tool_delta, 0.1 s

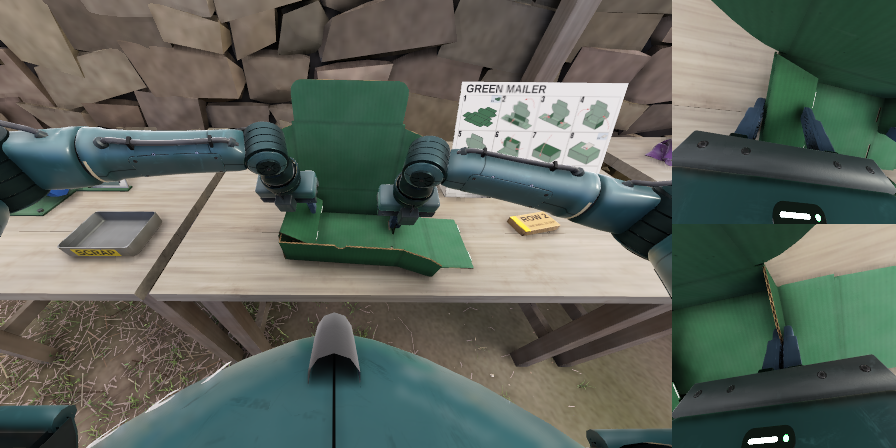R 141 378 374, 1 95 32, 100 0 -5, 2. L -84 352 398, 10 91 40, 99 -7 -9, 51. Base. Head 0 46. Camera 1205, 0 72 70, 100 0 0

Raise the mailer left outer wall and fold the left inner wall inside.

R499500502500499500498 L499499503503500501510 E499500
